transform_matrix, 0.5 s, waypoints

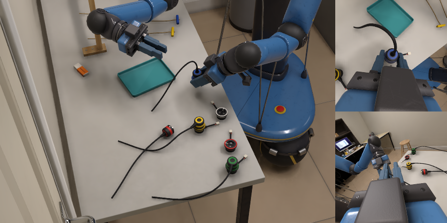R 623 -88 189, 2 99 -12, 98 -4 -19, 15. L 554 3 58, 2 -70 -72, -100 -7 4, 37. Camera 1650 583 1311, -56 -36 -75, -50 87 -4
right matrix: 0.190 0.982 0.022 0.623 0.111 -0.044 0.993 -0.088 0.976 -0.186 -0.118 0.189; gripper: 0.015
left matrix: 0.076 -0.997 0.025 0.554 -0.715 -0.072 -0.696 0.003 0.695 0.035 -0.718 0.058; gripper: 0.037

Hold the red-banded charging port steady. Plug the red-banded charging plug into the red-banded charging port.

right matrix: 0.190 0.982 0.022 0.623 0.111 -0.044 0.993 -0.103 0.975 -0.186 -0.117 0.186
left matrix: 0.001 -1.000 -0.008 0.547 -0.693 0.005 -0.721 0.006 0.721 0.006 -0.693 0.022; gripper: 0.027
